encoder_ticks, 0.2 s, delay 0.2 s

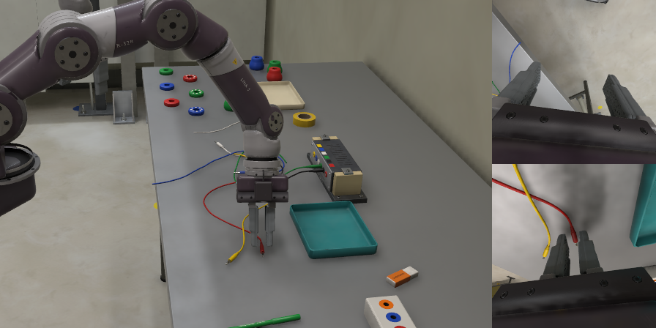R joints 40 54 11 81 -31 44 132, 351 -539 24, -31 -22 -93, 55 -84 1, 18. L joints -34 23 13 90 0 55 34, 411 -52 213, 0 0 -100, 0 100 0, 94. Torso joints 708. Camera -587 -1028 727, 77 44 -46, 51 -86 3
2502,2667,2174,2966,1690,2553,3547,18,1657,2309,2194,3067,2048,2671,2440,94,708

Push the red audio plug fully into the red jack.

2502,2684,2178,2953,1685,2546,3553,18,1656,2310,2193,3066,2048,2672,2440,94,708
